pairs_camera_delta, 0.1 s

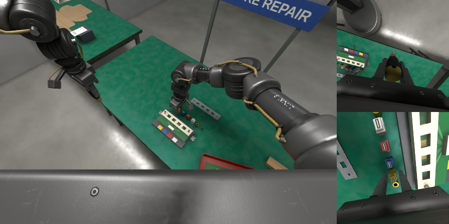R 60 -15 839, 1 50 87, -67 65 -37, 31. L -301 -80 569, 0 50 86, -80 -51 30, 32. Base. Head 0 60. Camera 1527, 0 -50 -87

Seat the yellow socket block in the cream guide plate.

R: position x=+0 y=+0 z=+0 grip=-21 | L: position x=+0 y=+0 z=+0 grip=-32 | base forward=+0 left=+0 turn_left=+0.0
